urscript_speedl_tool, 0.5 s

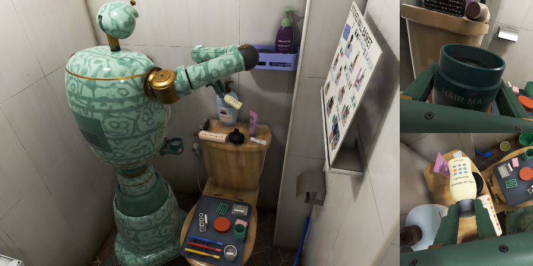R 59 655 1183, 42 89 -17, -46 5 -89, 23. L -197 990 1214, 99 0 -11, -11 1 -99, 76. Base. Camera 1228, -4 60 80, 100 7 0

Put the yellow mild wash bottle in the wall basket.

speedl(in_tool([0.211, -0.049, -0.141, 0.04, -0.31, 0.79]), a=5) # right
rq_move(255) # right
speedl(in_tool([0.000, 0.000, 0.000, 0.00, 0.00, 0.00]), a=5) # left
rq_move(102) # left
set_base([0.000, 0.000, 0.000])
